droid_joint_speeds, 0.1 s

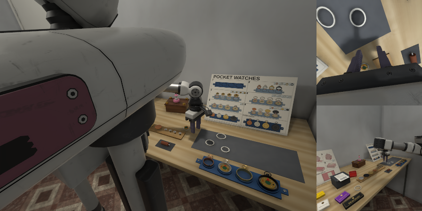R joints -51 100 91 125 82 83 32, 625 -79 67, -1 0 -100, -97 26 0, 38. Torso joints 584. Base. Camera 6 -291 548, 73 51 -45, 52 -84 -11

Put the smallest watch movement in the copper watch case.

[-0.25, -0.07, 0.09, -0.48, 0.05, 0.02, 0.73, 0.65, 0.000, 0.000, 0.000, 0.00]
